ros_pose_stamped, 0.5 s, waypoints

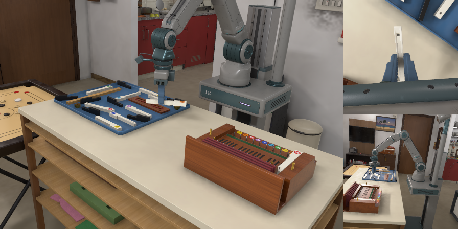R 569 -2 129, 1 0 -100, -80 -60 0, 10. Base. Camera 1388 765 551, -69 -60 -39, -67 74 4
pose: {position: {x: 0.5690, y: -0.0024, z: 0.1292}, orientation: {x: -0.894, y: 0.448, z: -0.003, w: 0.001}}
gripper: {position: 0.0103}
base: {forward: 0.0000, left: 0.0000, turn_left: 0.000}

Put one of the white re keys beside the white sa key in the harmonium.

pose: {position: {x: 0.5725, y: 0.1964, z: 0.1523}, orientation: {x: -0.963, y: 0.268, z: -0.003, w: 0.002}}
gripper: {position: 0.0000}
